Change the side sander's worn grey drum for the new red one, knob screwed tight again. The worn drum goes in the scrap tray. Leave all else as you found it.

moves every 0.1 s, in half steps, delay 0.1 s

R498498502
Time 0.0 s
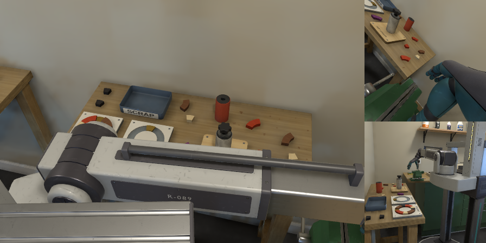C545 R597676358500600500500500600093t515490622i521603619m504605623r487605619l472601598e576626336

B499503500
B497511500
B495523500
B493534499
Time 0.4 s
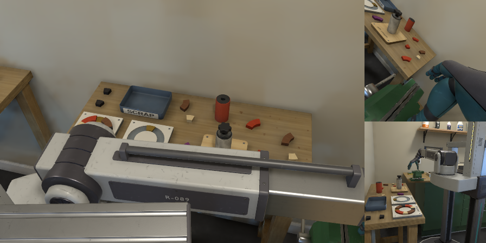C545 R594676358500600500500500600093t515490622i521603619m504605623r487605619l472601598e574626336

B491543499
B489549499
B488554499
R500500502 B487556499
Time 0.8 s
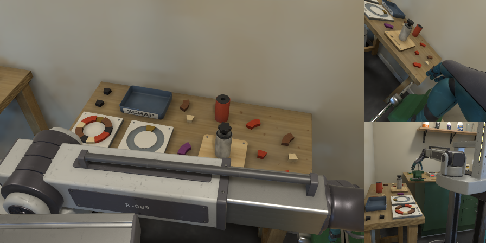C545 R575676353500600500501500600093t515490622i521603619m504605623r487605619l472601598e556626332

B487555499
B488551499
B490545499
B492537499
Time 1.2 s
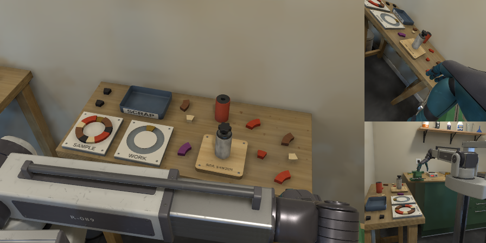C545 R552676347500600500501500600093t515490622i521603619m504605623r487605619l472601598e534626326

B494528500
B496516500
hold
hold
